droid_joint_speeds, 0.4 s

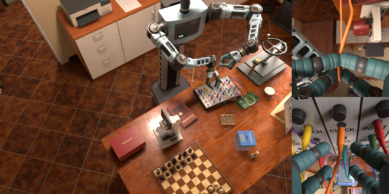R joints 67 -11 -113 79 32 -82 24, 435 113 867, 63 -5 -78, 9 100 0, 25, tips 19 -21 131, 19 21 131, -19 20 131, -19 -20 131. L joints 85 69 -92 111 -37 56 15, 426 115 1117, -7 -86 -50, 100 -8 0, 0, tips 19 5 109, 19 -6 108, -19 -7 129, -19 6 129. Torso joints 782. Base. Camera 1139 -650 2265, -51 14 -85, 37 93 -6

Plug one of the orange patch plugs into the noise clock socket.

[0.00, 0.00, -0.01, 0.00, -0.02, 0.00, 0.01, 0.78, 0.000, 0.000, 0.000, 0.000, 0.000, 0.000, 0.000, 0.000, 0.000, 0.000, 0.000, 0.000, 0.00, 0.00, 0.00, 0.00, 0.00, 0.00, 0.00, 1.00, 0.000, 0.000, 0.000, 0.000, 0.000, 0.000, 0.000, 0.000, 0.000, 0.000, 0.000, 0.000, 0.000, 0.000, 0.000, 0.000]
